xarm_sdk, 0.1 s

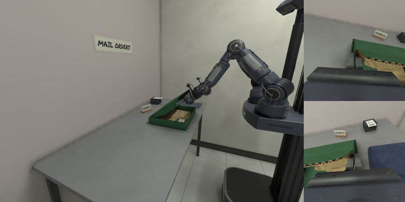R 636 -203 212, 85 -1 -53, -6 -100 -7, 3. L 635 203 212, 85 1 -53, 6 -100 8, 3. Base. Camera 348 1212 520, 44 -86 -27, -89 -45 -2
right.set_servo_cartesian([635.8, -203.4, 211.6, -172.0, -57.5, -9.9])
right.set_gripper_position(23)
left.set_servo_cartesian([635.4, 203.2, 212.2, 171.8, -57.7, 10.4])
left.set_gripper_position(22)
base.move(0.0, 0.0, 0.0)

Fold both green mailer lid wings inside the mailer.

right.set_servo_cartesian([628.9, -198.1, 194.3, -171.7, -60.3, -9.1])
right.set_gripper_position(29)
left.set_servo_cartesian([627.7, 198.4, 194.9, 172.1, -60.1, 9.2])
left.set_gripper_position(29)
base.move(-0.1, 0.0, 0.0)
